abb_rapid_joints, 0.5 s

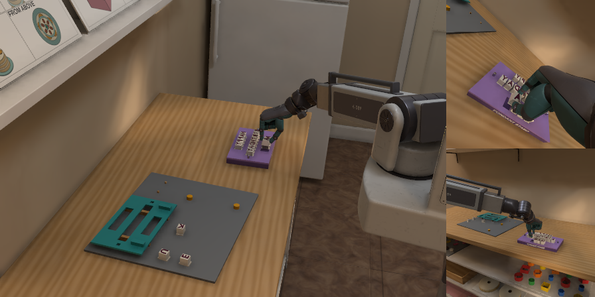R joints 49 75 71 45 -58 -79, 526 -365 871, 12 2 -99, 98 18 12, 2, tips 15 31 122, 16 64 122, 7 33 70, -7 29 64, -17 31 57. Torso joints 699. Base. Camera 37 1384 1753, 31 -83 -46, -93 -37 5
MoveAbsJ [49.2,74.9,70.7,44.7,-58.0,-78.7], vmax, fine, tool0;
g_MoveTo 2.0;
Set_thumb [15.0,31.2,121.6];
Set_index [15.5,63.7,122.4];
Set_middle [7.0,32.8,70.1];
Set_ring [-7.5,29.1,63.8];
Set_little [-17.0,30.8,56.6];
Set_torso [699.3];
Set_base [0.0,0.0,0.0];

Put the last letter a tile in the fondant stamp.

MoveAbsJ [48.4,73.7,78.9,41.9,-56.7,-76.3], vmax, fine, tool0;
g_MoveTo 0.0;
Set_thumb [16.1,40.2,118.8];
Set_index [17.0,54.6,120.5];
Set_middle [6.8,32.3,70.5];
Set_ring [-7.8,28.9,63.3];
Set_little [-15.6,30.0,58.3];
Set_base [0.1,0.0,0.0];
